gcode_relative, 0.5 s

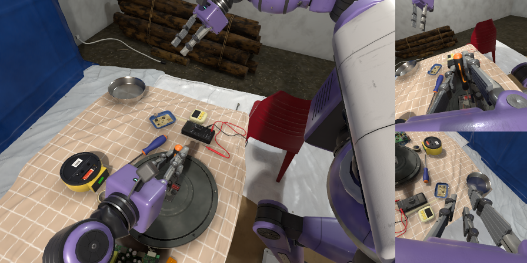R 644 -485 228, 50 50 -71, 71 -71 0, 22. L 510 -62 190, -16 -92 -35, -98 18 -2, 18. Camera 409 187 608, 14 -64 -76, -95 -31 9

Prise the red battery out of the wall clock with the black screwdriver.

T1 G91 G1 X0.0 Y0.1 Z0.0
T2 G91 G1 X-5.6 Y3.8 Z11.2 A-17.0 B4.2 C0.8 S8.5
